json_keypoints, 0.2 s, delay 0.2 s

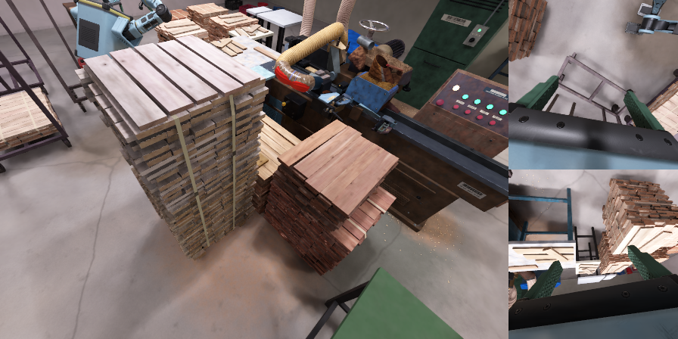R 460 -198 348, 61 0 -79, 0 100 -1, 110. L 425 328 248, 0 0 -100, -100 -1 0, 110. Base. Camera -1212 -2081 996, 58 26 -77, 48 -88 7
{"right": {"points": [386.3, -197.9, 442.3, 460.1, -263.2, 348.0, 459.7, -133.5, 347.1]}, "left": {"points": [425.5, 328.4, 367.6, 360.5, 327.6, 247.6, 490.5, 328.5, 247.6]}, "base": [0.0, 0.0, 0.000]}

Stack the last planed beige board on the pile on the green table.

{"right": {"points": [387.4, -198.5, 441.7, 461.2, -263.6, 347.3, 460.8, -133.9, 346.6]}, "left": {"points": [426.4, 328.2, 367.2, 361.2, 327.5, 247.3, 491.2, 328.4, 247.1]}, "base": [51.6, -48.7, 0.027]}
